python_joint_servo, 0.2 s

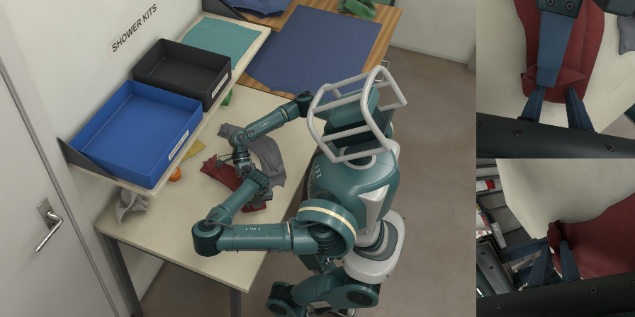R joints 62 32 -79 91 -61 70 10, 368 2 815, -47 65 -59, 34 -48 -81, 14. L joints 87 27 -106 124 -113 68 -133, 336 19 803, 14 -20 -97, -82 -57 0, 30. Torso joints 319. Base. Camera -55 982 2255, 28 -59 -76, -91 -41 -1
right.servo_j([1.079, 0.560, -1.385, 1.592, -1.063, 1.222, 0.175])
right.gripper.move(0.014)
left.servo_j([1.511, 0.471, -1.842, 2.170, -1.968, 1.182, -2.328])
left.gripper.move(0.030)
torso.move(0.319)
base.move(0.000, 0.000, 0.000)

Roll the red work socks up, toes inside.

right.servo_j([1.105, 0.567, -1.395, 1.596, -1.087, 1.232, 0.191])
left.servo_j([1.506, 0.469, -1.846, 2.164, -1.972, 1.178, -2.330])
